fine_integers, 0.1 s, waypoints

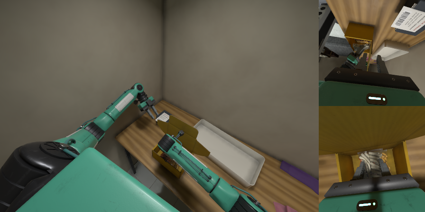R 512 166 107, 44 -7 -89, -14 -99 1, 43. L 595 368 228, -10 -70 -71, 99 -15 1, 30. Base. Camera 127 46 843, 63 38 -68, 52 -85 0
51183,16634,10737,30108,-2122,7095,4289,59496,36825,22774,19114,16340,-7718,2997,0,0,0

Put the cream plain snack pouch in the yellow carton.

51183,16634,7737,30044,-2118,7482,4222,59496,36825,22774,19141,16228,-7614,2997,6,9,2
